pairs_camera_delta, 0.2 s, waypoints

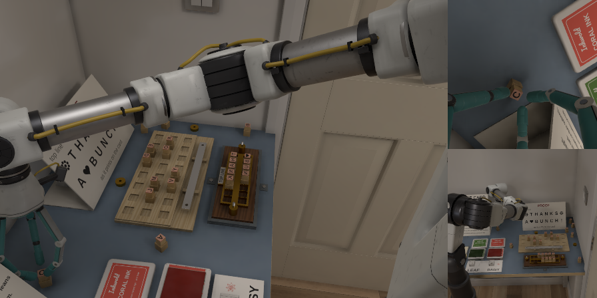R -342 225 699, 1 89 45, 40 41 -82, 23, tips 0 -27 200, 12 7 199, -11 6 199. Base. Camera 691, 5 -77 -64

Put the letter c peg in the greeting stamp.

position x=+0 y=+14 z=+10 rotation rx=-0.2 ry=+0.0 rz=+0.8 thumb thumb_x=+0 thumb_y=+0 thumb_z=+0 index index_x=+0 index_y=+0 index_z=+0 middle middle_x=+0 middle_y=+0 middle_z=+0 | base forward=+0 left=+0 turn_left=+0.0
